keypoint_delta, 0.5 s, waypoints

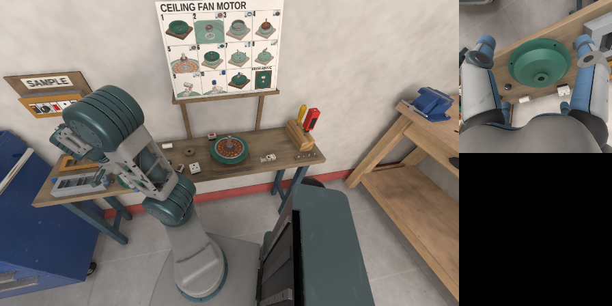R -432 615 465, 0 94 33, -52 -28 81, 160, tips 0 -99 154, 99 0 154, 0 100 154, -100 0 154. Base. Head -78 48. Camera 706, 0 74 67, 100 0 0

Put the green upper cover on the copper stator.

R492538587524467438477559421t500500500i500500500m500500501r500500501 B500500500 E500500
